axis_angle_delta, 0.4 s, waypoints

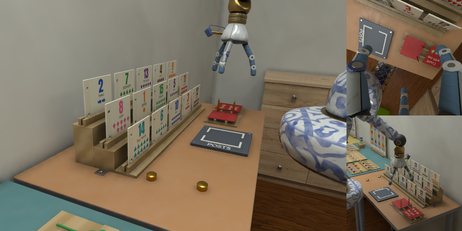R 407 -168 193, 2 9 -100, -16 -98 -10, 142, tips 0 -82 147, 71 41 147, -71 41 147. Base. Camera 277 701 301, 34 -89 -31, -93 -37 5

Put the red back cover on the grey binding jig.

position: 0.5 -0.7 -3.9; rotation: -0.04 0.08 -1.00 39.8
base: 0.0 0.0 0.0
